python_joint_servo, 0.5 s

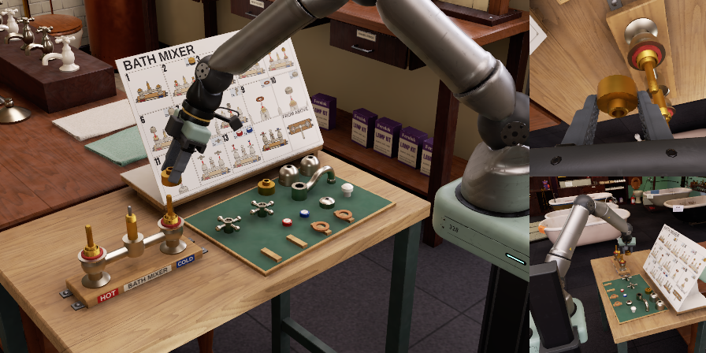R joints 46 40 -7 90 40 32 -65, 500 -475 997, 45 -13 -88, 28 96 0, 40. Torso joints 583. Base. Camera 1186 677 1680, -56 -69 -47, -77 64 -1
arm.servo_j([0.805, 0.705, -0.124, 1.573, 0.693, 0.560, -1.138])
arm.gripper.move(0.040)
torso.move(0.583)
base.move(0.000, 0.000, 0.000)

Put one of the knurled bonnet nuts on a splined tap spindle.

arm.servo_j([0.706, 0.900, -0.099, 1.139, 0.570, 0.816, -1.089])
arm.gripper.move(0.030)
